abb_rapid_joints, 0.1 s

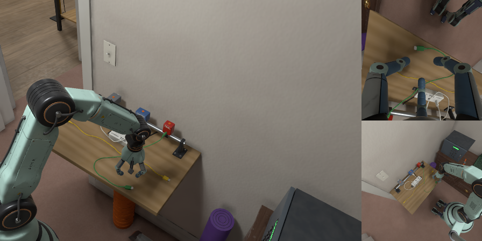R joints 24 13 113 9 49 -120, 378 -157 112, -1 7 -100, 0 100 7, 57, tips 0 -36 147, 31 18 147, -32 18 146. Torso joints 270. Base. Camera -295 -591 1150, 69 27 -67, 49 -85 16
MoveAbsJ [24.3,12.8,113.1,8.8,49.0,-120.2], vmax, fine, tool0;
g_MoveTo 56.9;
Set_thumb [0.0,-36.4,146.6];
Set_index [31.4,18.3,146.6];
Set_middle [-32.0,18.1,146.3];
Set_torso [269.9];
Set_base [0.0,0.0,0.0];

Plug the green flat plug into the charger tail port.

MoveAbsJ [24.0,14.7,114.6,9.3,45.5,-120.7], vmax, fine, tool0;
g_MoveTo 57.2;
Set_index [31.9,18.6,146.5];
Set_middle [-32.0,18.1,146.2];
